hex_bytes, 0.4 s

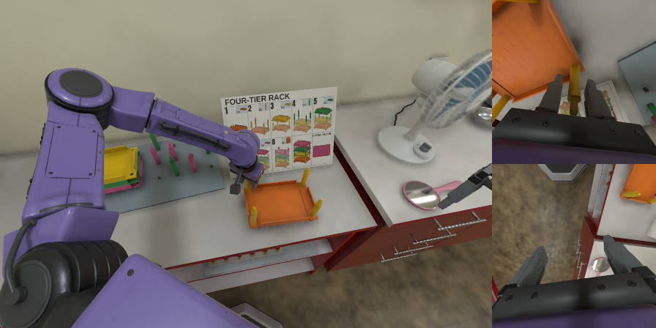R 366 319 132, 0 100 0, -49 0 87, 94. L 10 606 412, 8 98 16, -87 -1 49, 38. Base. Head 27 51. Camera 691, 0 78 63, 100 0 0

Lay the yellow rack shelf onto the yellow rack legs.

8008008008008008000007A28874AC80981B7E098C800800800800800
